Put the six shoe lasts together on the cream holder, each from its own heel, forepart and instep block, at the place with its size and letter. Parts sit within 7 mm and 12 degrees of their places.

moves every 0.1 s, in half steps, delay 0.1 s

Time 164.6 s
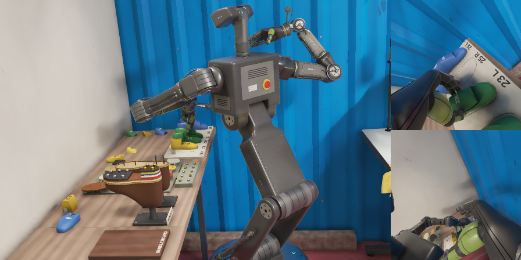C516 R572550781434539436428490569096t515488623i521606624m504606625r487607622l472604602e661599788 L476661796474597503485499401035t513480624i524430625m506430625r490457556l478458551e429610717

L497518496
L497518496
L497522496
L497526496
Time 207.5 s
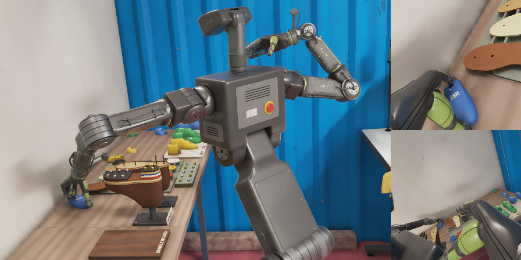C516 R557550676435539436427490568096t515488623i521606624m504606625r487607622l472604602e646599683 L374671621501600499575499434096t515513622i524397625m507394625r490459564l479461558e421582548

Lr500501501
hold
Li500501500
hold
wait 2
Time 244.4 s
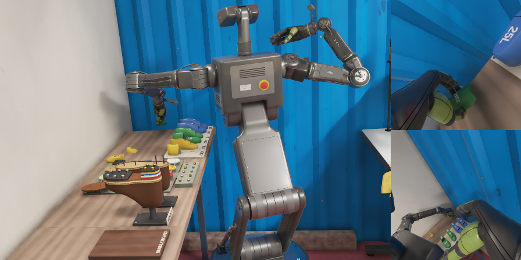C516 R595550773413540470464490593096t515488623i521606624m504606625r487607622l472604602e679599741 L435659844467594505478497402035t515479624i524428626m506430625r490457556l478459551e420583753

L545492505
L515498501501496498500t501486497i499509498m500505498
Lt501489498i499507499m500503499
hold
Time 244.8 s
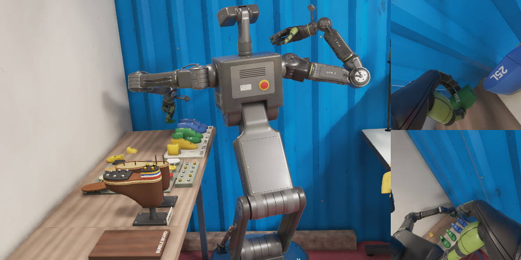C516 R596550773413539470464490593096t515488623i521606624m504606625r487607622l472604602e679599741 L445657846467594502486497401035t515479624i524428626m506430625r490457556l478459551e422584758

hold
L501498498
B498500500
B492502500
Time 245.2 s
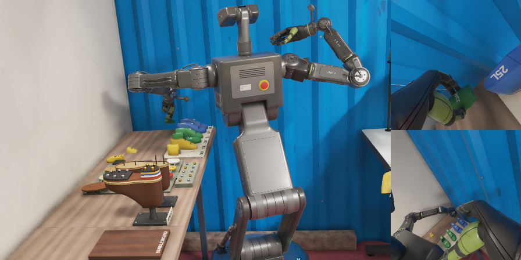C516 R595550773413539470464490593096t515488623i521606624m504606625r487607622l472604602e679599741 L445657845467594502487498401035t515479624i524428626m506430625r490457556l478459551e422584758

B482506500
B472509500
B462511500
B453514500
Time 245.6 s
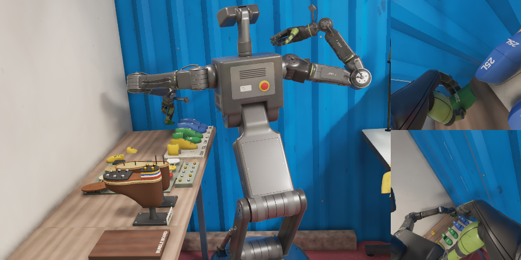C516 R595550765413539470464491593096t515488623i521606624m504606625r487607622l472604602e678599734 L444658837467594502487497401035t515479624i524428626m506430625r490457556l478459551e421584750

B446516500
B442518501
B439518501
L499500502 B437519500
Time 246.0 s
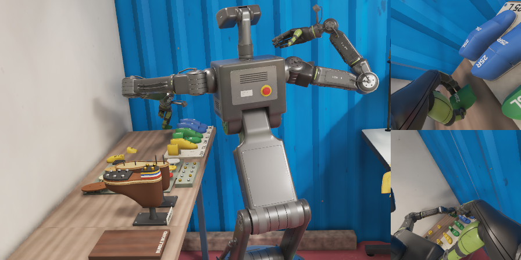C516 R593550739413539470464490593096t515488623i521606624m504606625r487607622l472604602e677599710 L442657811467594502487498401035t515479624i524428626m506430625r490457556l478459551e419584727

B438518500
B441518500
B445517500
B450515500
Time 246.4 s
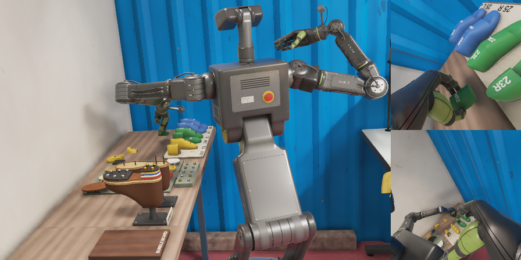C516 R590550711413539470464490593096t515488623i521606624m504606625r487607622l472604602e674599683 L440657783467594502487498401035t515479624i524428626m506430625r490457556l478459551e417584699

B458512500
B467510500
B477507500
B487504500
